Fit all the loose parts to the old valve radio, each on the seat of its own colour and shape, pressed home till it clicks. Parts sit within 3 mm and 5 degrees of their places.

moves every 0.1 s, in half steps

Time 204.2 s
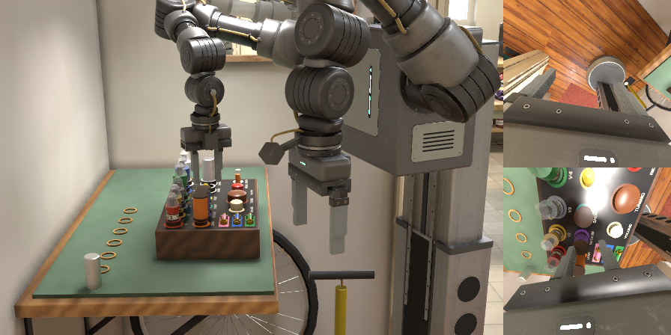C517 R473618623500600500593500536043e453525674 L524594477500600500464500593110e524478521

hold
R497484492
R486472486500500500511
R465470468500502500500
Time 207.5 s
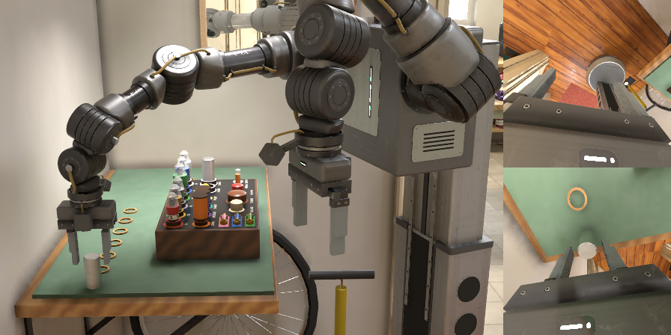C517 R416644565500600500600500501054e459553605 L524594477500600500464500593110e524478521

R499526502
R500512500
hold
R500500500
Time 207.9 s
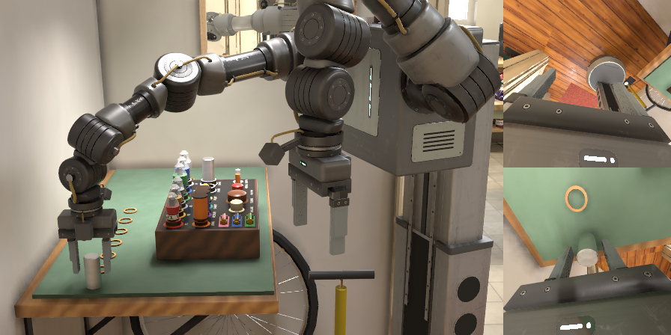C517 R416648565500600500600500501054e459556604 L524594477500600500464500593110e524478521

R500500500499500502469
hold
hold
hold
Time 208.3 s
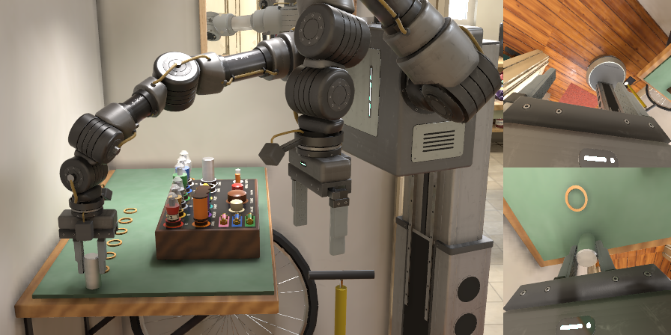C517 R416648565499600500600501501032e459555605 L524594477500600500464500593110e524478521

hold
hold
R502480501
R503456503
R506426513
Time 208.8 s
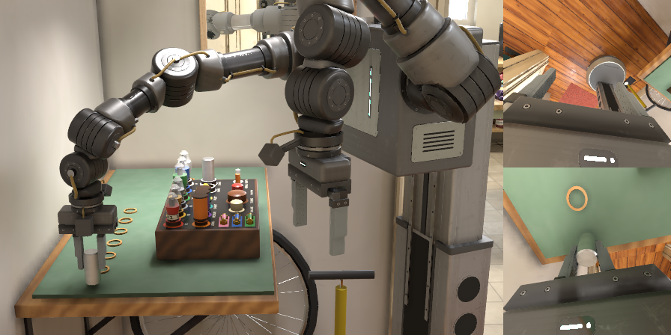C517 R416644565499600500600501501032e458552607 L524594477500600500464500593110e524478521

R515410527
R525404548
R535410565
R543422578
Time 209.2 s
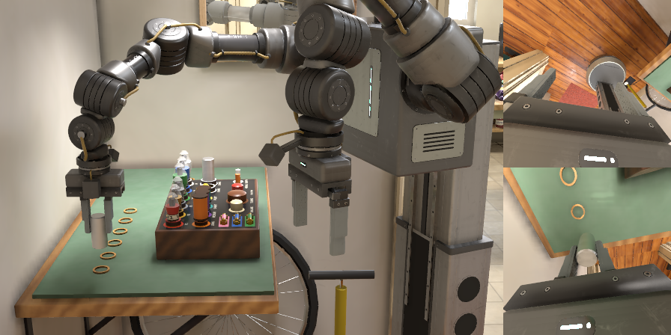C517 R420626574498600500600502501032e451536623 L524594477500600500464500593110e524478521

R548434587
R551444592e494446613
R551452596e504440608
R554458600501502496500e510446609
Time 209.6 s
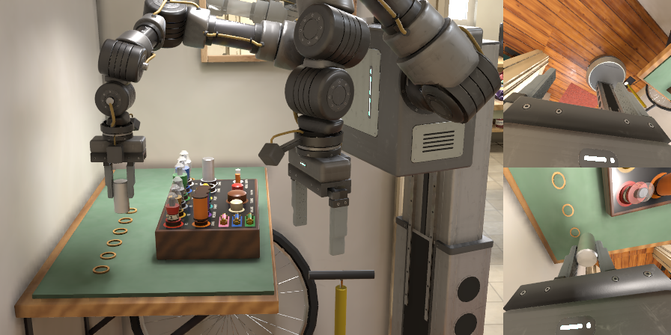C517 R430614592498600500600502501032e450524646 L524594477500600500464500593110e524478521

R557464603e515460608
R557470603e518474611
R555472604e523480609
R555472604e532472606
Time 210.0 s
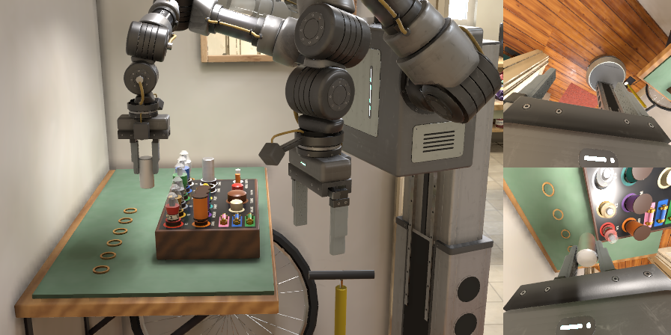C517 R441607612499600500600501500032e453518669 L524594477500600500464500593110e524478521

R557474603e541466601
R558476601e546476605
R559480604e550492606
R558486607501500496500e554508610
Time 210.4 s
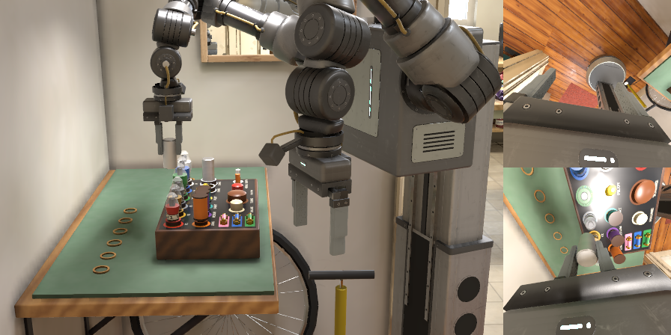C517 R452602633499600499600501500032e463513690 L524594477500600500464500593110e524478521

R558494607e558520607
R557510605e559532604
R554526600
R548548587
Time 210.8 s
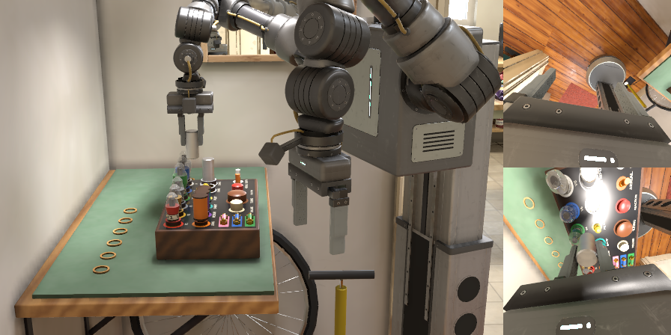C517 R464603654500600499600500501032e475520712 L524594477500600500464500593110e524478521

R539566572
R527578549
R515578527
R507560511
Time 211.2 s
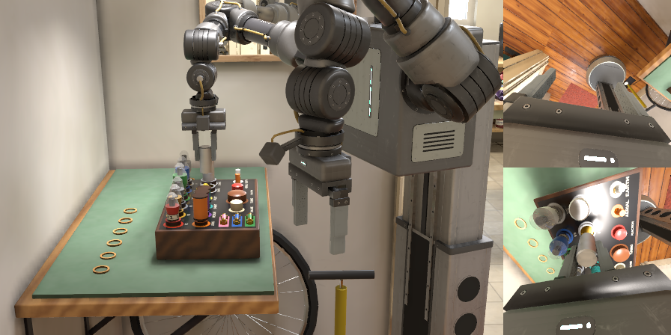C517 R470618665501600500600499501032e480532721 L524594477500600500464500593110e524478521

R501536503
R500516500
hold
hold
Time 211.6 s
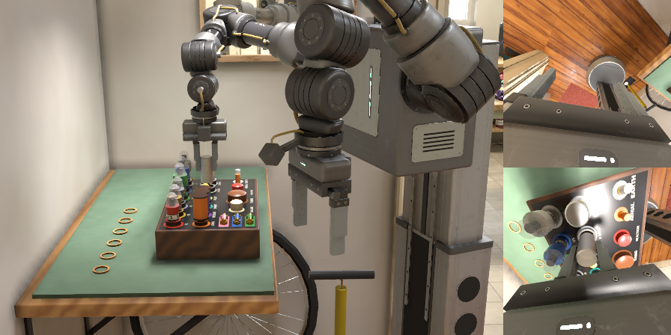C517 R470623665501600500600499501032e480535721 L524594477500600500464500593110e524478521

hold
hold
hold
hold
R501502498
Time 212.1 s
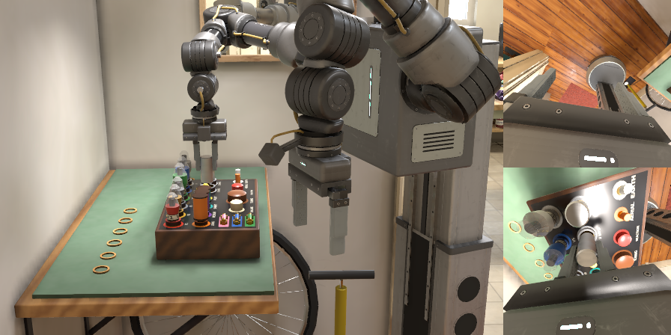C517 R470623665501600500600499501032e480535721 L524594477500600500464500593110e524478521

R501508498
R501514498
R501514498
R501514498
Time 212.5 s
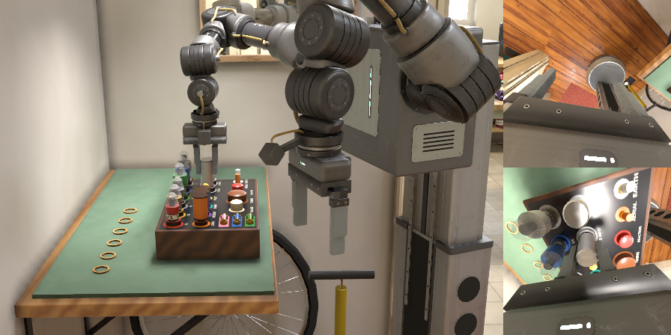C517 R470626665501600500600499501032e479536720 L524594477500600500464500593110e524478521

R500514500
R502514501
R502516501
R502518501
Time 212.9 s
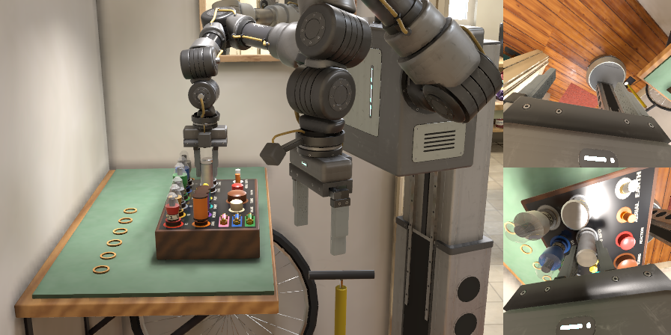C517 R470627665500600500600500501032e479536720 L525594477500600500464500593110e524478521

R500520500
R500522500
R500524500
hold
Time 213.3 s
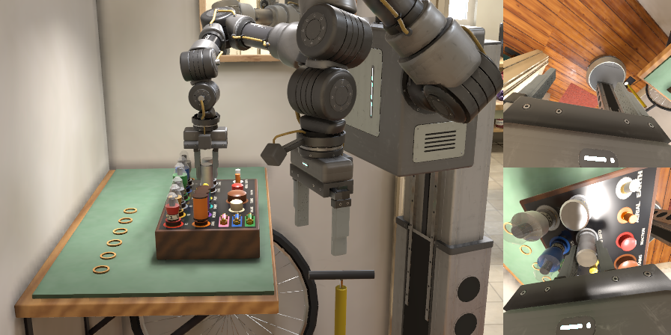C517 R470629665500600501600500501032e478537720 L525594477500600500464500593110e524478521

hold
hold
hold
R500500500
R500500500498500499513
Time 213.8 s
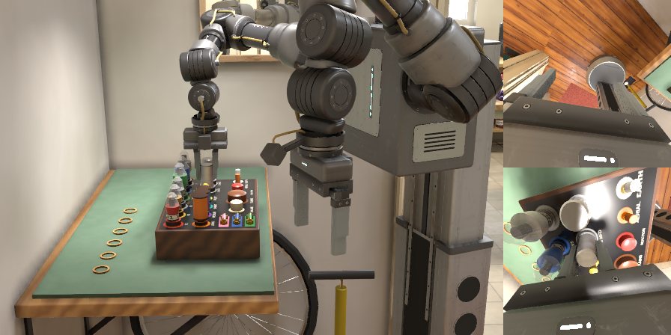C517 R470629665500600500600500501032e478537720 L525594477500600500464500593110e524478521

hold
hold
hold
hold
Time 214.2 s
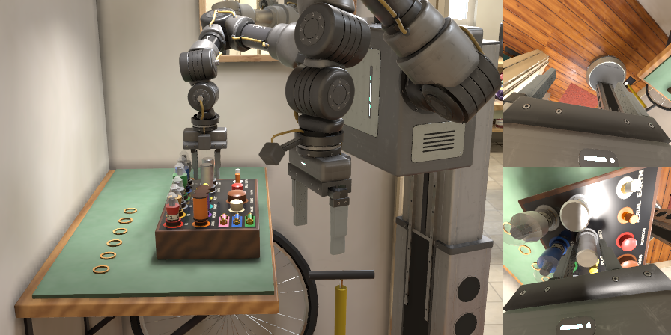C517 R470629665500600500600500501045e479537720 L524594477500600500464500593110e524478521

hold
R500482500
R500460500
R501432498
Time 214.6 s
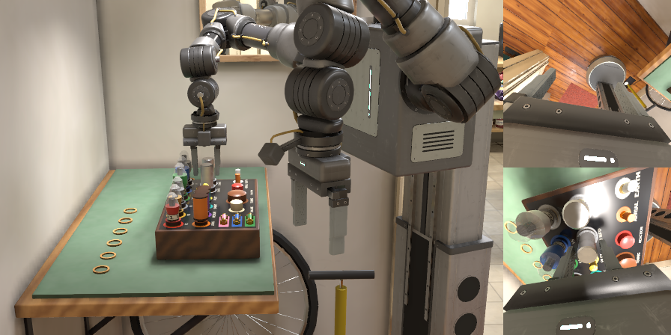C517 R470625665500600499600500501045e480536721 L524594477500600500464500593110e524478521

R501412498
R492402488e507448494
R479408475e493430474
R459420455e474420450
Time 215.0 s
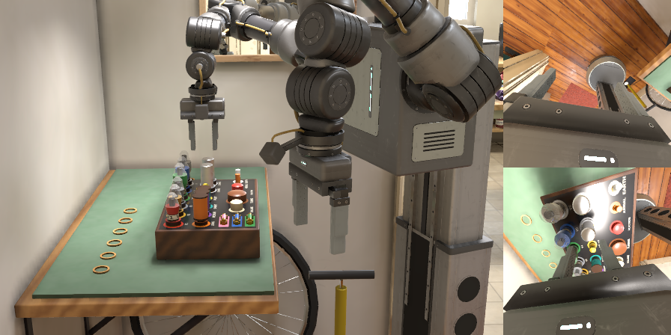C517 R468607663500600499600500501045e481526720 L525594477500600500464500593110e524478521

R444436438
R432452425
R431464423
R439474430e462446419
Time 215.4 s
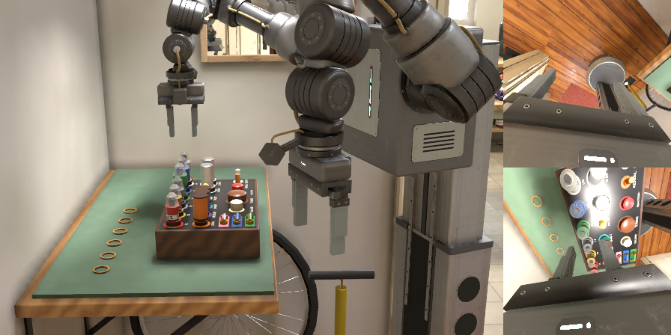C517 R455596649501600500600499501045e472514706 L524594477500600500464500593110e524478521

R449478442e477448431
R464482461
R479490477
R489496489
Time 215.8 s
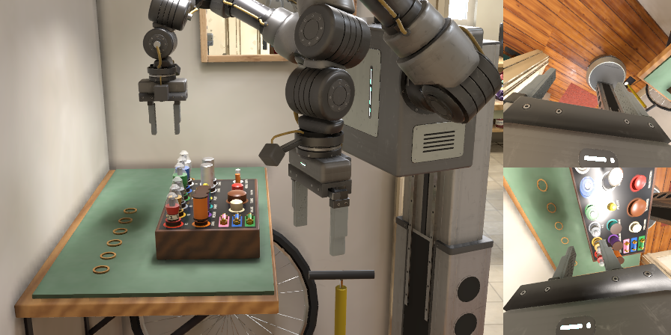C517 R447592640501600500600499501045e468507695 L524594477500600500464500593110e524478521

hold
hold
hold
hold
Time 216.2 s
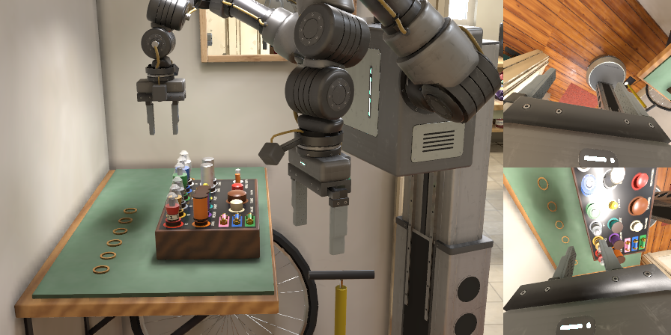C517 R447592640500600500600500501045e468507695 L524594477500600500464500593110e524478521

hold
hold
hold
hold
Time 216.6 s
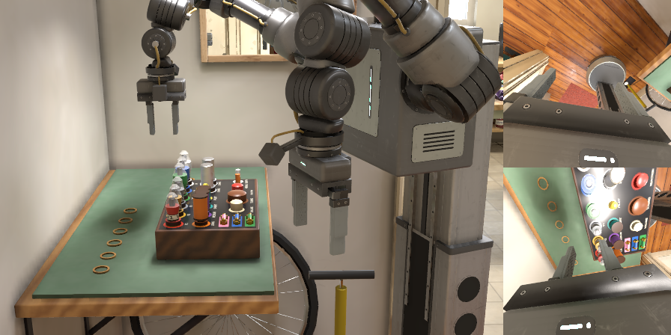C517 R447592640500600500600500501045e468507695 L524594477500600500464500593110e524478521

hold
hold
hold
hold
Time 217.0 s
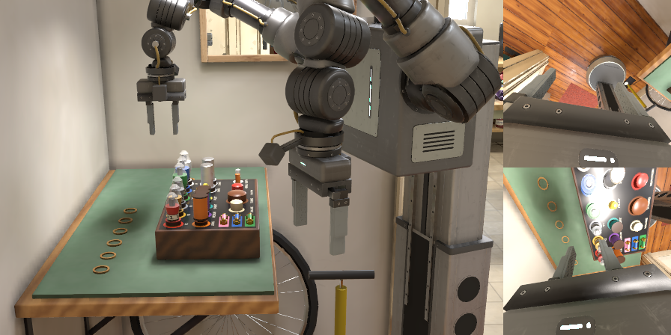C517 R447592640500600500600500501045e468507695 L524594477500600500464500593110e524478521

done
